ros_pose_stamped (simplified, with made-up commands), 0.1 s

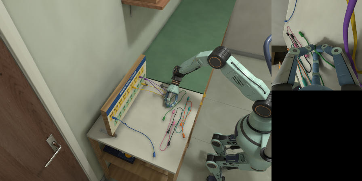R 518 47 15, 2 76 -64, -3 -64 -76, 11, tips 0 -16 147, 9 1 142, -14 4 146. Base. Camera 259 963 1198, 33 -59 -73, -90 -43 -6
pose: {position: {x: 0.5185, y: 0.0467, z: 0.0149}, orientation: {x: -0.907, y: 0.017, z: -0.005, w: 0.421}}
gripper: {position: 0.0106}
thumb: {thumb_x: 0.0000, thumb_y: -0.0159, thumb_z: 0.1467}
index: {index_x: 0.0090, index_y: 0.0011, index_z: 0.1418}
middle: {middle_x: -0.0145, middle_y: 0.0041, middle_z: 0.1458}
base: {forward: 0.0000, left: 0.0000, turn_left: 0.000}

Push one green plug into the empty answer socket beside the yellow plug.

pose: {position: {x: 0.5183, y: 0.0472, z: 0.0141}, orientation: {x: -0.907, y: 0.017, z: -0.006, w: 0.421}}
gripper: {position: 0.0000}
thumb: {thumb_x: 0.0000, thumb_y: -0.0158, thumb_z: 0.1467}
index: {index_x: 0.0005, index_y: 0.0000, index_z: 0.1379}
middle: {middle_x: -0.0078, middle_y: 0.0048, middle_z: 0.1437}
